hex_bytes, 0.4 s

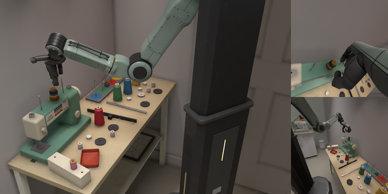R -412 759 1324, 0 100 -1, -39 1 92, 21, tips 23 29 129, 23 85 130, 8 52 89, -13 48 80. Base. Camera 1102, 0 54 84, 100 0 0

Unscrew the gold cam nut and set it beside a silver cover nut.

817A059367F4809ABED21800800800800800800800800800800800800800800800
